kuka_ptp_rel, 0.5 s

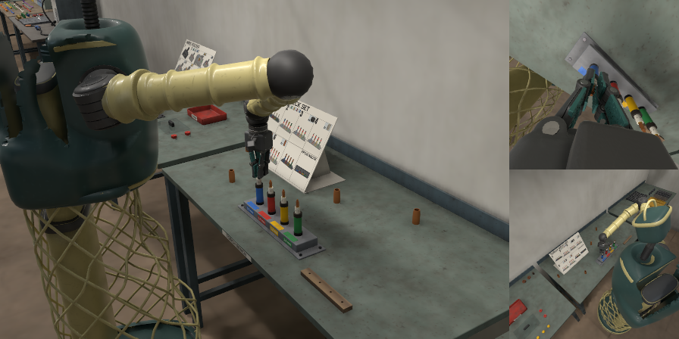R joints 103 30 59 128 84 63 -128, 518 -22 154, 0 0 -100, 70 -71 0, 8. Torso joints 816. Base. Camera 252 -1682 957, 13 89 -43, 98 -17 -5

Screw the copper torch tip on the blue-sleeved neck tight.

PTP_REL {A1 -1.42, A2 1.36, A3 1.08, A4 -0.02, A5 -0.94, A6 1.35, A7 35.02}
GRIP(0.0)
SET_torso({t1 2.7})
